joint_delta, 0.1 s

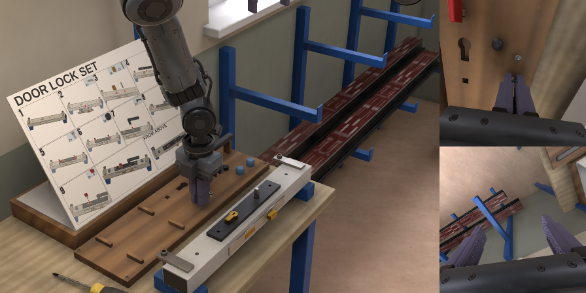R joints 30 -11 -23 78 6 -110 19, 547 -24 1225, 0 0 -100, 0 100 0, 94. L joints 45 51 -110 84 -30 -21 -133, 291 351 919, 0 0 -100, -93 -36 0, 7. Torso joints 771. Base. Camera -653 919 1719, 71 -47 -52, -55 -83 0

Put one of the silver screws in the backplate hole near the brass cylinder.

L503505501508497497501493 B500500500
